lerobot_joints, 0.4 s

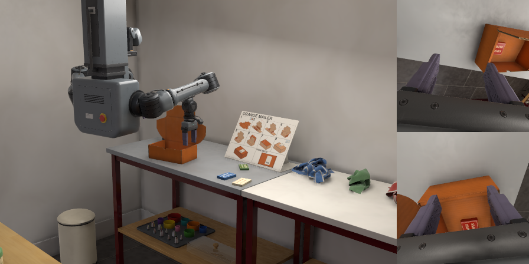R joints 107 24 -115 97 -70 13 70, 501 -129 121, 0 0 -100, -100 -3 0, 75. L joints 112 52 -111 92 -72 28 -45, 532 276 209, 1 -34 -94, 3 -94 34, 72. Torso joints 736. Base. Camera -1683 -1735 790, 80 56 -22, 58 -82 0
{"right_j1.pos": 107.2, "right_j2.pos": 24.5, "right_j3.pos": -115.0, "right_j4.pos": 97.2, "right_j5.pos": -70.3, "right_j6.pos": 13.2, "right_j7.pos": 70.1, "right_grip.pos": 80, "left_j1.pos": 112.4, "left_j2.pos": 51.8, "left_j3.pos": -110.7, "left_j4.pos": 92.1, "left_j5.pos": -72.1, "left_j6.pos": 28.3, "left_j7.pos": -44.6, "left_grip.pos": 76, "t1.pos": 736.1, "forward.pos": 0.0, "left.pos": 0.0, "turn_left.pos": 0.0}

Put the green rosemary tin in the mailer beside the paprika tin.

{"right_j1.pos": 108.6, "right_j2.pos": 39.9, "right_j3.pos": -120.3, "right_j4.pos": 97.3, "right_j5.pos": -70.2, "right_j6.pos": 11.9, "right_j7.pos": 63.0, "right_grip.pos": 80, "left_j1.pos": 112.4, "left_j2.pos": 51.7, "left_j3.pos": -110.7, "left_j4.pos": 92.0, "left_j5.pos": -72.2, "left_j6.pos": 28.3, "left_j7.pos": -44.6, "left_grip.pos": 76, "t1.pos": 736.5, "forward.pos": 0.1, "left.pos": 0.0, "turn_left.pos": 0.0}
